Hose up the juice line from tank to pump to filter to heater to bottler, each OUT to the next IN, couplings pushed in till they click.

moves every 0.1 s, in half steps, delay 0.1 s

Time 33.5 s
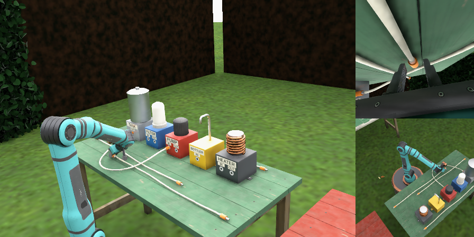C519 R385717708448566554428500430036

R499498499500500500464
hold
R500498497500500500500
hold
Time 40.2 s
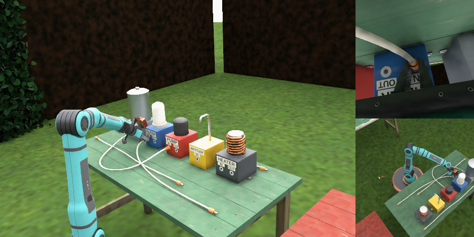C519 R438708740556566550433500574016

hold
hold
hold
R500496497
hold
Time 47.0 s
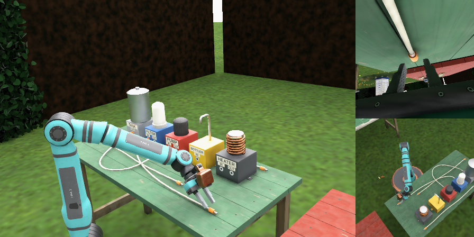C519 R524714552548568445575500566036

R505524491
R501510496
hold
R498498499500500500464
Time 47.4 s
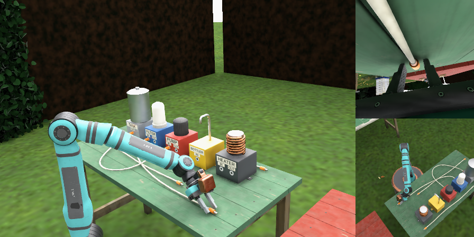C519 R525718550548567444575500566036

hold
hold
hold
hold
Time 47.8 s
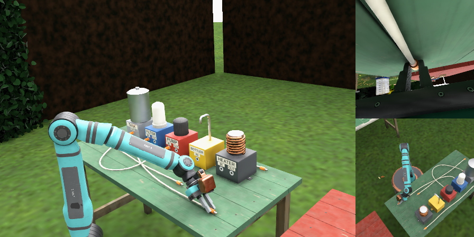C519 R525718550548567444575500566016

hold
R496482505
R492464512500498500500
R483442528500492500500
R473428549500484500500
R463424574501472499500
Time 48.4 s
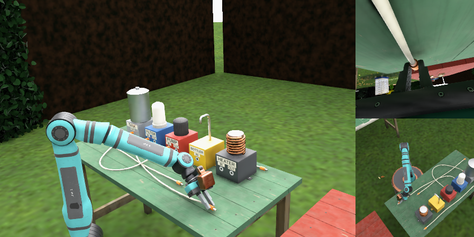C519 R524713552549567445574501567016

R453428595501462499500
R447438611501456499500
R442450621500454500500
R440462626500454500500
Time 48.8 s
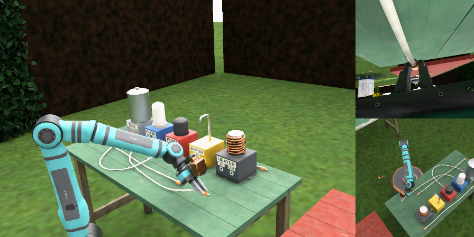C519 R517703566559567455561500579016

R439472628500452500500
R438478630503452501500
R438482631503452501500
R438486631503452501500
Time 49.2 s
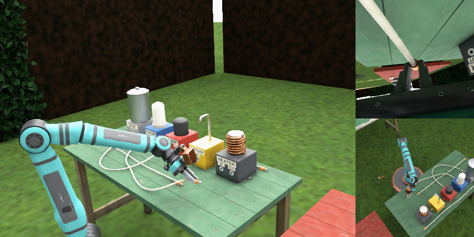C519 R509699585568567470540501592016

R439490632502452499500
R439494632502452499500
R438496633502452499500
R437498631500452502500
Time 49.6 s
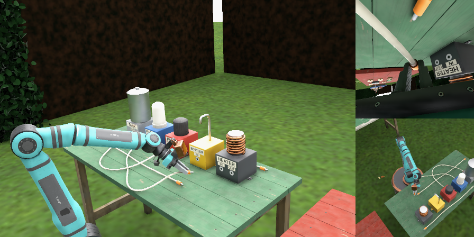C519 R500697605573567487517501599016

R438500630500452502500
R438502631502452502500
R439506631502452500500
R439508632502452500500
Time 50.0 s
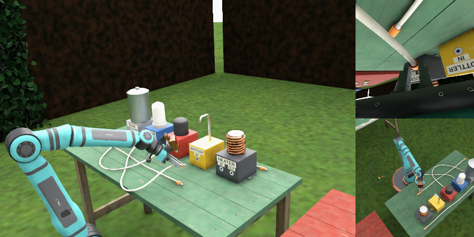C519 R491698624574567505493501600016

R438510632502452500500
R440512632502452500500
R441514632502452500500
R446516634502452501500
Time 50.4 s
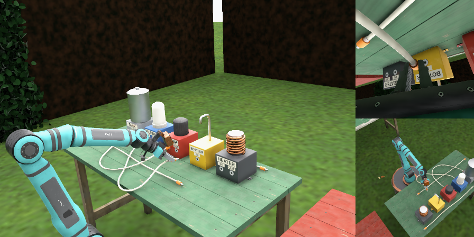C519 R482699644571567522469501595016

R452518636502452501500
R461522638502452501500
R472526636502454501500
R489528626502460501500
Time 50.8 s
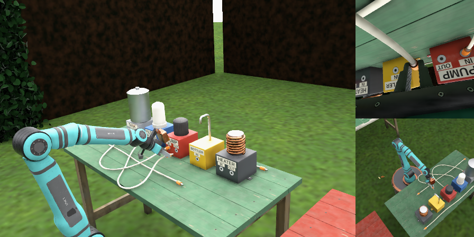C519 R475702664563567539447501585016

R504528606500468500500
R516524579500478500500
R521520556
R517512533
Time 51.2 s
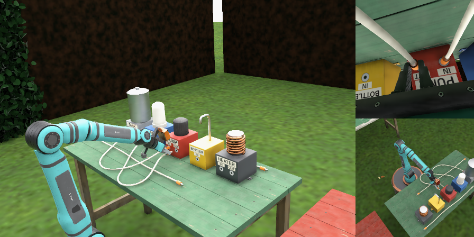C519 R475706680556567548434501575016

R509506516
hold
hold
hold
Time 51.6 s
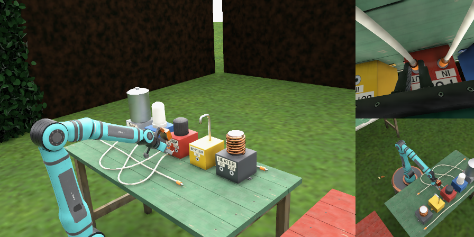C519 R477708683555567549433500574016

hold
hold
hold
R500496497
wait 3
R510500507
R519500512
R526502519
